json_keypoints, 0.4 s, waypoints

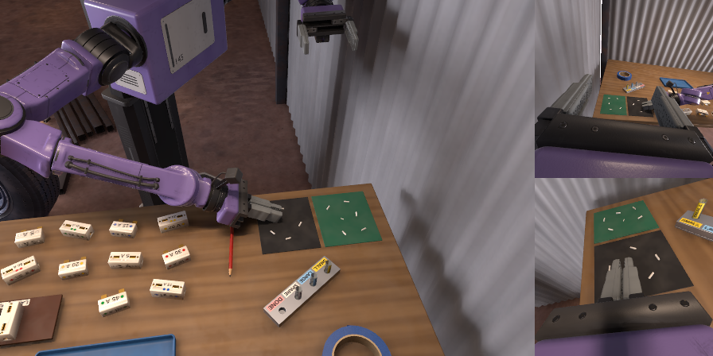R 541 -295 20, 76 47 -45, 53 -85 0, 6. L 519 -7 273, 56 -83 -7, -83 -55 -4, 94. Camera 806 -788 707, -34 60 -72, 87 49 -1
{"right": {"points": [450.5, -351.4, 74.8, 534.3, -283.8, 20.3, 548.3, -306.2, 20.3]}, "left": {"points": [452.3, 91.9, 281.2, 471.6, -39.1, 270.6, 566.4, 24.2, 275.0]}}

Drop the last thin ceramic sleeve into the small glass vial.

{"right": {"points": [502.1, -355.1, 126.3, 598.3, -311.3, 67.9, 606.3, -337.5, 67.9]}, "left": {"points": [452.4, 91.8, 281.3, 471.7, -39.2, 270.7, 566.5, 24.0, 275.1]}}
